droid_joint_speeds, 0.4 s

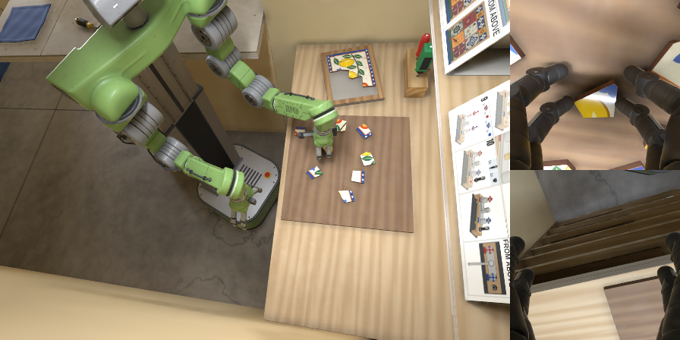R joints 0 -47 92 71 112 157 11, 392 -201 972, 0 0 -100, -19 98 0, 126, tips 18 -74 147, 18 74 147, -18 74 147, -18 -74 147. L joints -5 -6 50 71 116 153 65, 497 158 910, 0 0 -100, -56 83 0, 51, tips 18 34 147, 18 -33 147, -18 -29 149, -18 29 148. Torso joints 744. Base. Camera 754 -343 2050, -35 23 -91, 82 54 -18

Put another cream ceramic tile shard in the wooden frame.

[0.00, 0.00, 0.00, 0.00, 0.00, 0.00, 0.00, 0.00, 0.000, 0.000, 0.000, 0.000, 0.000, 0.000, 0.000, 0.000, 0.000, 0.000, 0.000, 0.000, 0.00, -0.01, 0.03, -0.01, -0.02, 0.03, -0.02, 0.59, 0.000, 0.000, 0.000, 0.000, 0.000, 0.000, 0.000, 0.000, 0.000, 0.000, 0.000, 0.000, 0.000, 0.000, 0.000, 0.000]
